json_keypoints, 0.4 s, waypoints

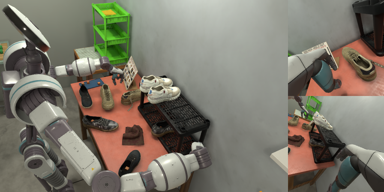R 698 -564 302, 12 13 -98, 70 69 18, 119, tips 21 -12 152, 30 128 154, 6 128 155. L 692 484 153, 0 0 -100, -98 -21 0, 21, tips 21 -29 153, 23 -88 155, 8 -54 93. Base. Camera -20 -1189 1399, 40 69 -61, 88 -46 7
{"right": {"points": [683.1, -579.3, 420.6, 649.4, -612.3, 290.2, 746.3, -515.8, 314.7], "thumb": [20.9, -12.1, 152.3], "index": [29.6, 127.9, 153.8], "middle": [5.7, 128.4, 154.6]}, "left": {"points": [691.1, 484.0, 273.3, 671.3, 479.5, 153.2, 711.7, 488.1, 153.4], "thumb": [20.8, -29.0, 152.7], "index": [23.0, -87.5, 155.0], "middle": [8.5, -54.1, 93.0]}, "base": [0.0, 0.0, 0.000]}

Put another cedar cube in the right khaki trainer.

{"right": {"points": [683.3, -579.3, 420.4, 649.5, -612.5, 290.1, 746.4, -515.9, 314.4], "thumb": [20.9, -12.1, 152.4], "middle": [5.7, 128.7, 154.7]}, "left": {"points": [628.6, 622.0, 270.5, 608.1, 619.3, 150.4, 649.9, 625.4, 150.6], "thumb": [20.9, -29.5, 152.7], "index": [23.1, -87.9, 155.0], "middle": [8.5, -54.1, 92.4]}, "base": [0.1, 0.0, 0.000]}
